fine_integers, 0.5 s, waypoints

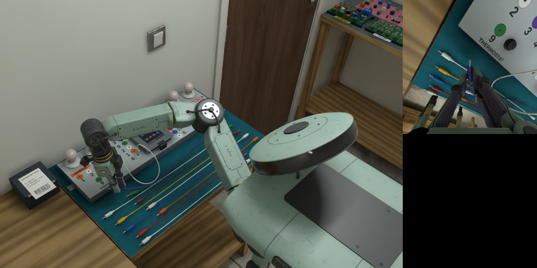R 649 189 945, -15 -13 -98, 64 -77 0, 12. Base. Camera -166 676 2112, 48 -52 -70, -70 -71 5
64926,18870,94501,28807,10326,-2859,1154,0,0,0

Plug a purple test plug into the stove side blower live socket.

64055,23206,93997,30693,2585,-4867,993,-9,-3,0
